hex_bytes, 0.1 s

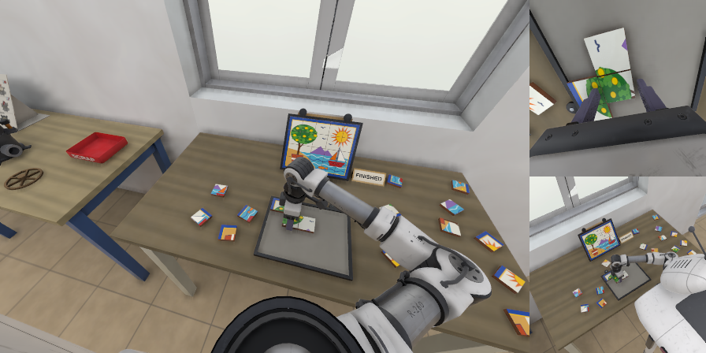R 93 602 394, 0 100 0, -25 0 -97, 66. Base. Camera 633, 0 71 70, 100 0 0

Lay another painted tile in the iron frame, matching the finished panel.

8008007E7800800800669800800800
